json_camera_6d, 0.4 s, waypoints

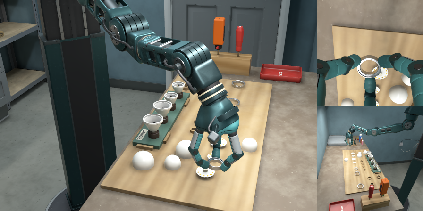R 130 128 869, 3 88 47, -73 -30 61, 32, tips 0 -25 152, 20 11 151, -22 13 152. Base. Camera 642, -3 -88 -47
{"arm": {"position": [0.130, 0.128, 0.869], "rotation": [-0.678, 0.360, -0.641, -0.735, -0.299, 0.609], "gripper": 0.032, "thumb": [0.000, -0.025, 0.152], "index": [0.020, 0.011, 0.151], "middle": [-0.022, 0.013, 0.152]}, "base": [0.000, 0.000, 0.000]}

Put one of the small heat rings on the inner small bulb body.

{"arm": {"position": [0.128, 0.103, 0.856], "rotation": [-0.671, 0.362, -0.647, -0.741, -0.298, 0.602], "gripper": 0.017, "thumb": [0.000, -0.015, 0.147], "index": [0.010, 0.005, 0.146], "middle": [-0.010, 0.005, 0.146]}, "base": [-0.001, 0.000, 0.000]}
